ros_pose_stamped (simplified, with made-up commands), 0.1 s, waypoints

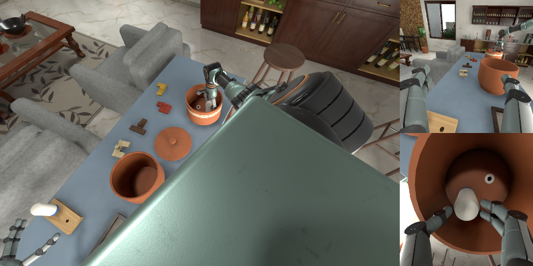R 473 -535 130, 0 0 -100, 89 -45 0, 51, tips 0 -35 145, 12 33 146, -12 34 146. L 487 352 246, 45 -89 -9, -89 -45 2, 126, tips 0 75 145, 12 -74 147, -12 -74 147. Base. Camera 98 -47 915, 32 -34 -88, -73 -68 0
right_pose: {position: {x: 0.4727, y: -0.5355, z: 0.1301}, orientation: {x: -0.851, y: -0.526, z: 0.001, w: 0.001}}
right_gripper: {position: 0.0510}
right_thumb: {thumb_x: 0.0000, thumb_y: -0.0347, thumb_z: 0.1455}
right_index: {index_x: 0.0115, index_y: 0.0333, index_z: 0.1465}
right_middle: {middle_x: -0.0115, middle_y: 0.0335, middle_z: 0.1465}
left_pose: {position: {x: 0.4873, y: 0.3518, z: 0.2459}, orientation: {x: 0.632, y: -0.381, z: 0.573, w: 0.358}}
left_gripper: {position: 0.1261}
left_thumb: {thumb_x: 0.0000, thumb_y: 0.0751, thumb_z: 0.1454}
left_index: {index_x: 0.0115, index_y: -0.0741, index_z: 0.1465}
left_middle: {middle_x: -0.0115, middle_y: -0.0741, middle_z: 0.1465}
base: {forward: 0.0000, left: 0.0000, turn_left: 0.000}

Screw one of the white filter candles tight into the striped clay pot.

right_pose: {position: {x: 0.4726, y: -0.5356, z: 0.1296}, orientation: {x: -0.620, y: -0.785, z: 0.000, w: 0.001}}
right_gripper: {position: 0.0505}
right_thumb: {thumb_x: 0.0000, thumb_y: -0.0349, thumb_z: 0.1455}
right_index: {index_x: 0.0115, index_y: 0.0336, index_z: 0.1465}
right_middle: {middle_x: -0.0115, middle_y: 0.0344, middle_z: 0.1465}
left_pose: {position: {x: 0.4880, y: 0.3511, z: 0.2457}, orientation: {x: 0.631, y: -0.381, z: 0.573, w: 0.358}}
base: {forward: -0.0001, left: -0.0001, turn_left: -0.001}
